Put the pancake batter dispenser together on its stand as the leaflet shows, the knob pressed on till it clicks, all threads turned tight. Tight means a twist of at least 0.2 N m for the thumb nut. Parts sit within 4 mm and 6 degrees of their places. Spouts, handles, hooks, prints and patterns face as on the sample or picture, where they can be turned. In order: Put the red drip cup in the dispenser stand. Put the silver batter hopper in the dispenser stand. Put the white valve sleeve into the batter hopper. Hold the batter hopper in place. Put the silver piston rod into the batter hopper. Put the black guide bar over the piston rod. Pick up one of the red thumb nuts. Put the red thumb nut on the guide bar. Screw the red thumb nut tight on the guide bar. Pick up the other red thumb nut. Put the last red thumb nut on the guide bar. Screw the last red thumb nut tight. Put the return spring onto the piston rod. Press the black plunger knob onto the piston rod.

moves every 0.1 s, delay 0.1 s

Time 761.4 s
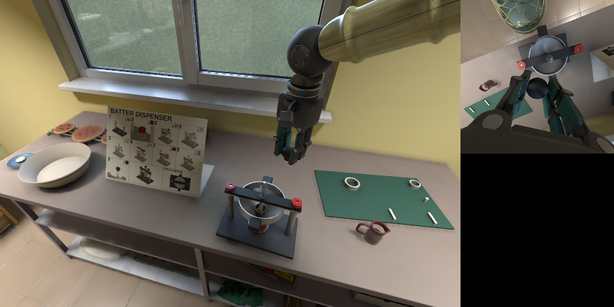C539 R527582354501600500437500578034e600474274

R477508496e486499510
R492513499e495502508
R499511500e500503505
R501505500e501502502
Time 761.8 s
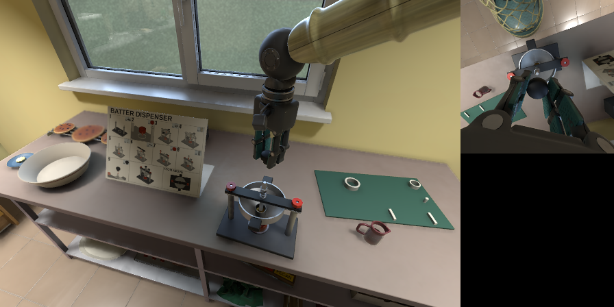C539 R519586353500600499437501577034e595474277

hold
hold
R500500500
hold
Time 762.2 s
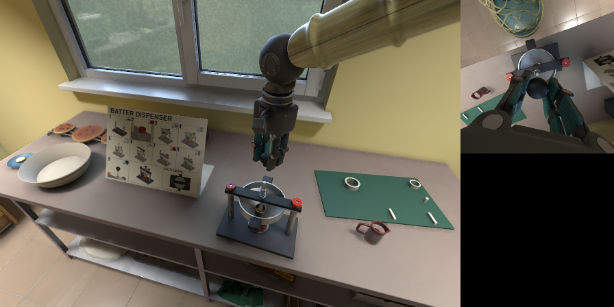C539 R519586353500600499437500577034e596474277

hold
hold
R500509500
R500519500500499500500
R500523500e498506511
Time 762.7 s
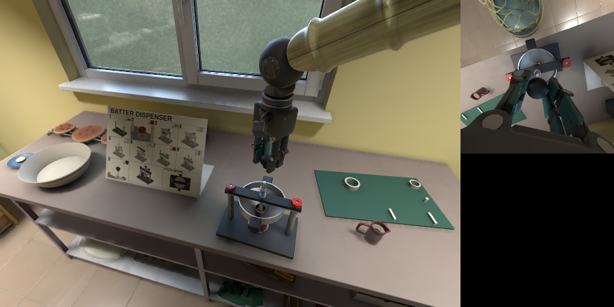C539 R519590353500600499436500577034e595475279

R499522500e498506510
R500522499e497506510
R500521499e496505510
R500516500e497504508
